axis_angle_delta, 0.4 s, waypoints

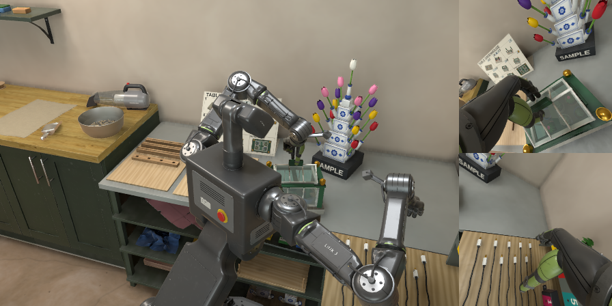R 333 -419 254, 0 0 -100, 100 0 0, 96, tips 15 -12 123, 21 106 124, 4 106 125, -13 107 122, -28 104 102. L 413 47 222, 0 3 -100, -69 -73 -2, 28, tips 15 -25 124, 24 -68 125, 6 -69 125, -10 -40 64, -21 -38 57. Base. Camera -652 -740 1065, 57 63 -53, 74 -67 -1

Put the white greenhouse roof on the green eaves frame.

right position: 0.0 0.0 0.0; thumb: 0.0 0.0 0.0
left position: -0.7 2.9 5.2; gripper: 2.8; thumb: 0.0 0.0 0.0; index: 0.0 0.0 0.0; middle: 0.1 0.0 0.0; ring: 0.0 0.0 0.2; little: 0.0 0.0 0.2
base: 0.0 0.0 0.0
